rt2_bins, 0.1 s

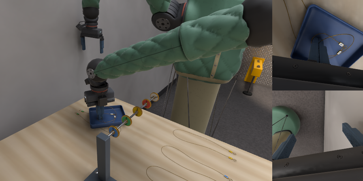R 200 -629 185, 0 0 -100, 0 -100 0, 110. L 547 -371 17, 0 0 -100, -77 64 0, 0. Camera 1076 -40 473, -84 -29 -47, -36 93 7

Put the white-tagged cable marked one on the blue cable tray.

0 128 128 128 128 128 128 0 128 128 128 128 128 128 218
